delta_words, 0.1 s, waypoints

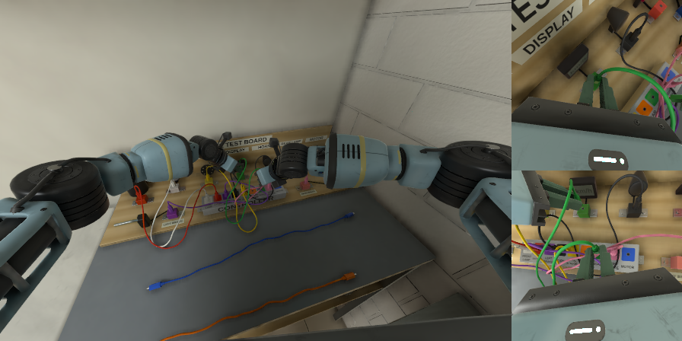R 27 416 449, -33 78 53, 86 1 52, 12. L -74 450 548, 43 78 45, 72 0 -69, 12. Base. Head -4 40. Camera 522, 0 64 77, 100 0 0

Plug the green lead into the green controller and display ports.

R left 8 down 15 away 13 close 12 L right 0 close 12 B500500500 E497495
